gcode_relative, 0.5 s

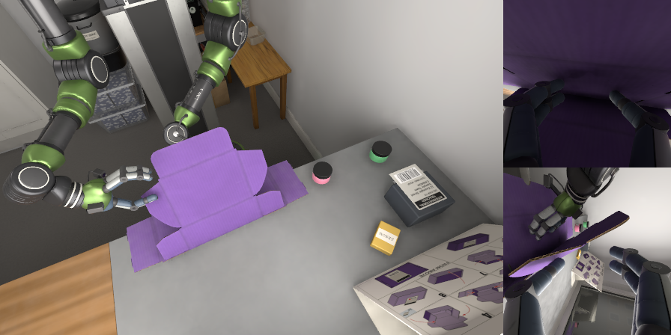R 426 -162 200, 7 97 -23, -16 24 96, 66, tips 0 -42 145, 12 41 147, -12 41 147. L 436 -17 22, 72 -13 -69, 9 99 -9, 66, tips 0 42 146, 12 -41 146, -12 -41 147. Base. Camera 847 -5 753, -54 15 -83, 38 92 -8

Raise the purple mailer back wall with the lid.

T1 G91 G1 X127.9 Y2.2 Z15.0 A2.5 B1.3 C-7.1 S66.8
T2 G91 G1 X0.5 Y-0.3 Z-0.3 A0.0 B0.0 C0.0 S64.5
T2 M100 (thumb) 0.0 -1.2 0.1
T2 M100 (index) 0.0 0.1 1.2
